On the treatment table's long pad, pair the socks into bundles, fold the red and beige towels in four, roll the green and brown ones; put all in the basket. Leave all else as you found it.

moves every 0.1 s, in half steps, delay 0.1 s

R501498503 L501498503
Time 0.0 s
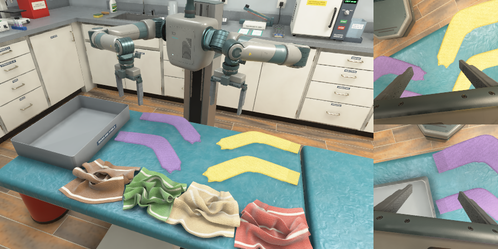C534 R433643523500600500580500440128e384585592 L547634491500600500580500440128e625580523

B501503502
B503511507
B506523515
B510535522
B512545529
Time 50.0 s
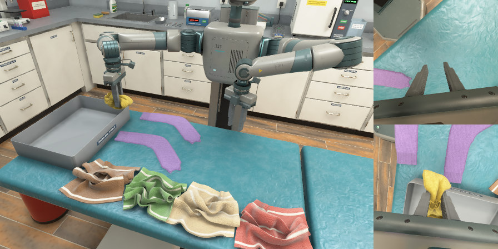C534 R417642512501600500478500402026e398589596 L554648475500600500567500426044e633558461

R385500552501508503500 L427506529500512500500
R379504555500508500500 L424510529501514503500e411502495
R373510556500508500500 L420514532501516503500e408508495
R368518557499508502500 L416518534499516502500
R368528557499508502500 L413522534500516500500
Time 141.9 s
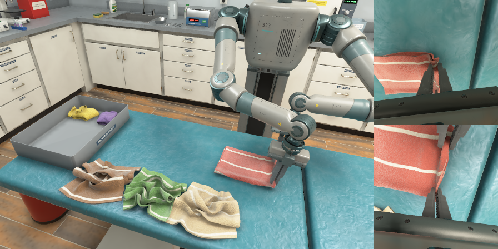C534 R587669416490599503594511469005e537597478 L598668444480594474594511468013e692598442

R471440512497500491500 L472444513498500489500e439470473
R464446515495500485500 L467448514495500485500e419474474
R456450517495500482500 L458452518493500481500e399476475
R446452520494500480500 L451454521493500478500e385476478
R442456524495500478500 L443458525493500478500e375478483
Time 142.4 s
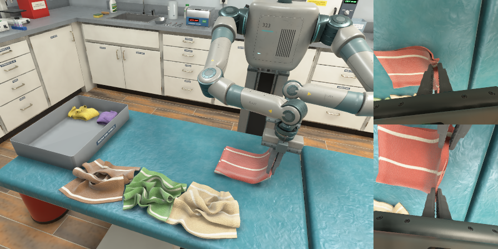C534 R582659418496600501595504468005e526595480 L593658446487595472595504468013e681593438

R436460525494500477500 L439460527493500478500e370474487
R435466527494500477500 L437466528494500477500e369462489
R433472526493500478500 L437472528494500477500e366448494
R433482526492500476500 L438484526494500477500e364438500
R434492524490500475500 L438494526492500476500e361434508
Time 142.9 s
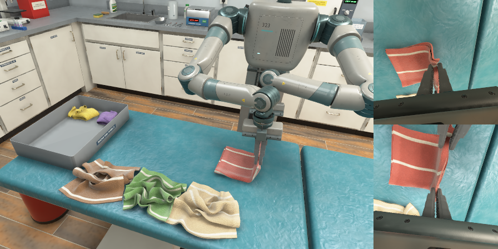C534 R569651424512599496594487469005e503597491 L580651451503594467594486468013e650584436

R434504524490500472500 L438504526491500473500e359428516
R433510526491500470500 L438510526491500470500e350426529
R433518526491500470500 L438518526491500470500e350426541
R436522525489500469500 L440524526491500470500e350438555
R440526523489500469500 L444528523490500472500e367468562
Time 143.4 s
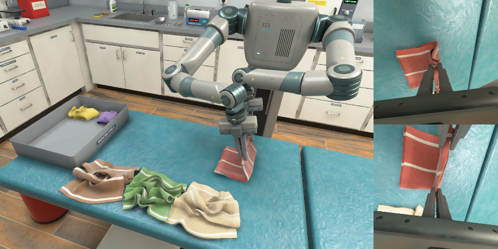C534 R556653429531595490590468470005e487604507 L567653456520590460589466470013e621570442

R444530521491502470500 L448530521491500473500e383500567
R450536518491502473500 L454536520492500476492e403522566
R456542517491502477500 L459542519494500480500
R462550514491500480500 L465550518495500482496
R467554514493500481500 L469556518495500482500
